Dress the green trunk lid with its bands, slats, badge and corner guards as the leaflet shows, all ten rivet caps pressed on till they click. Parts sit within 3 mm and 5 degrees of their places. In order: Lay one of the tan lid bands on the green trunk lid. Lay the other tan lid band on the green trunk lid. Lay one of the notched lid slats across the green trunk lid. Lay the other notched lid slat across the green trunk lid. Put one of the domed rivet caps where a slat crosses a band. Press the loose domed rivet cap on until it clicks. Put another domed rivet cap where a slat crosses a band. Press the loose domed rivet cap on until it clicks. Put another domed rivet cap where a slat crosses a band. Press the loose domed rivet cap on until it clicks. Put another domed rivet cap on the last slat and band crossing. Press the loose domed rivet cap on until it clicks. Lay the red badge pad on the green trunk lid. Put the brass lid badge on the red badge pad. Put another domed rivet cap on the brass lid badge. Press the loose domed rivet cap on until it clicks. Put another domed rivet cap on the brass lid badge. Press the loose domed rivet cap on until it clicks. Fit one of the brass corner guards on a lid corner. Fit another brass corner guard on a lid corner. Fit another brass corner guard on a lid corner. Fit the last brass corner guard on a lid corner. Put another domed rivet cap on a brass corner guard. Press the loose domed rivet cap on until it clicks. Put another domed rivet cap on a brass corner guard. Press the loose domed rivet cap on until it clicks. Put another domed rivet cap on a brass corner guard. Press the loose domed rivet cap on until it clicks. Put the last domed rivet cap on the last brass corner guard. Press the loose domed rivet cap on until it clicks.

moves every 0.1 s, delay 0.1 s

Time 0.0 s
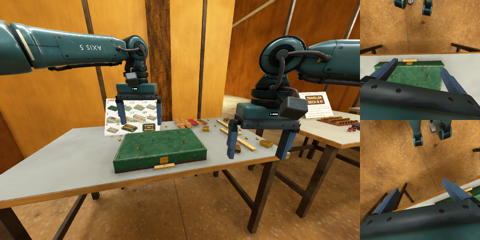C520 R549546310500600501400500502110e611503268 L471537342500600500400500502110e427494283 E502519

hold
R500498500 L500498500
R500494500e500494500 L500494500e500494500
R500487500e500487500 L500487500e500486500
R500481500e500480500 L500481500e500480500
R500477500e500478500 L500476500e501478500
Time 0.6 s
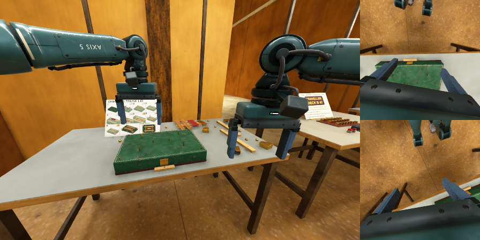C520 R549545310500600501400500502110e611503268 L471536342500600500400500502110e427494283 E502519

R500473500e499477500 L500473500e501477500
R500474500e499477500 L500474500e501478500
R500476500e499477500 L500477500e500478500
R500479500e500478500 L500479500e500478500
R500479500e500478500 L500479500e500478500
